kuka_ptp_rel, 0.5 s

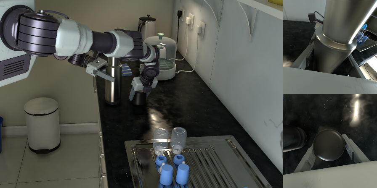R joints 76 12 -113 34 -37 27 65, 703 -115 24, 23 42 -88, 88 -48 0, 72. L joints 69 25 -111 68 14 30 73, 624 -43 137, 21 -94 -26, -97 -22 0, 72. Torso joints 802. Camera -458 -897 731, 75 49 -44, 57 -82 6

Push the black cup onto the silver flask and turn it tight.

R: PTP_REL {A1 1.63, A2 7.73, A3 9.77, A4 23.77, A5 -4.51, A6 -30.82, A7 28.17}
R: GRIP(63.0)
L: PTP_REL {A1 0.04, A2 0.08, A3 0.00, A4 0.13, A5 0.00, A6 -0.03, A7 -0.01}
L: GRIP(61.9)
